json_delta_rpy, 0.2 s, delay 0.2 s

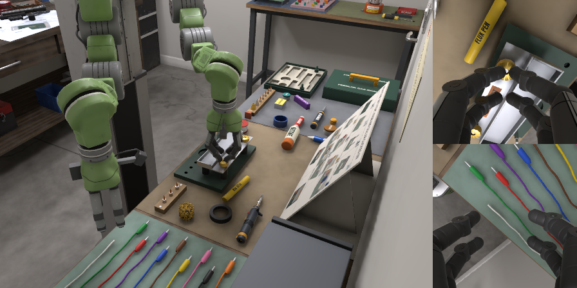R 319 -479 994, 0 0 -100, 75 -66 0, 56, tips 18 -36 147, 18 36 147, -18 36 147, -18 -36 146. L 398 -117 949, -1 6 -100, -91 -42 -1, 3, tips 18 12 147, 18 -7 146, -18 -10 147, -18 10 147. Base. Camera 792 -871 1551, -40 73 -56, 87 49 1

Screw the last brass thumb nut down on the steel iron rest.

{"left": {"position": {"x": -0.5, "y": 0.2, "z": 6.8}, "grip": 0.00}}
